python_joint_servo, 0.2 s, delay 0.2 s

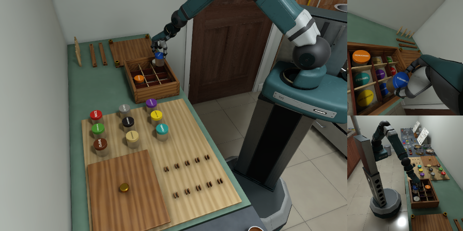R joints 93 47 87 9 0, 45 -667 152, 0 0 -100, -5 -100 0, 30, tips 15 15 125, 15 77 125, 6 44 67. Torso joints 750. Base. Camera 921 7 767, -60 -40 -70, -56 83 1
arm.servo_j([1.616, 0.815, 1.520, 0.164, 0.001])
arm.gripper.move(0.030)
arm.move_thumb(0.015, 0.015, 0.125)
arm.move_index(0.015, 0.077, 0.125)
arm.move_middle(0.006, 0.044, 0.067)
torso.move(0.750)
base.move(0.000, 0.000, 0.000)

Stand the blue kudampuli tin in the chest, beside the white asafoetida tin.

arm.servo_j([1.616, 0.884, 1.509, 0.107, 0.001])
arm.gripper.move(0.015)
arm.move_thumb(0.016, 0.021, 0.124)
arm.move_index(0.016, 0.072, 0.124)
